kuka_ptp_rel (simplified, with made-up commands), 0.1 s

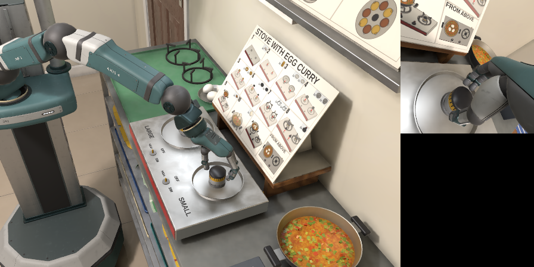R joints -41 56 53 32 0, 627 519 114, 2 1 -100, 75 66 2, 54, tips 15 12 125, 22 81 125, 4 81 125. Torso joints 611. Base. Camera 1341 178 887, -72 29 -63, 37 93 0

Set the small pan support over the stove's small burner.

PTP_REL {A1 0.02, A2 -0.32, A3 -0.16, A4 0.42, A5 0.33}
GRIP(54.3)
